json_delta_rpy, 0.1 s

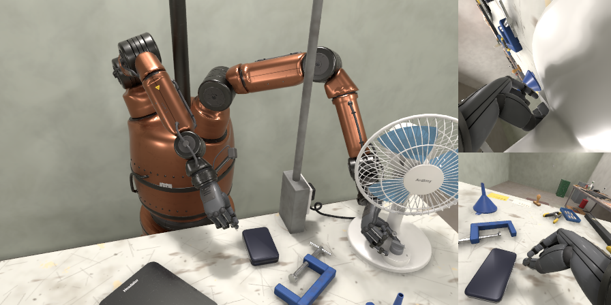R 387 415 104, -24 50 -83, 90 43 1, 0, tips 13 31 105, 13 48 106, 5 37 62, -8 34 56. L 224 762 47, 27 84 -48, -93 35 9, 25, tips 13 -13 104, 13 -63 105, 6 -36 62, -8 -34 55. Camera 1013 728 754, -75 -39 -54, -47 88 1

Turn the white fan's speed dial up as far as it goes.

{"right": {"grip": 0.01, "thumb": {"thumb_x": 0.5, "thumb_y": -5.2, "thumb_z": 0.1}, "index": {"index_x": -0.4, "index_y": 5.6, "index_z": 0.0}}, "left": {"position": {"x": 1.2, "y": -4.0, "z": 1.1}, "grip": 0.36}}
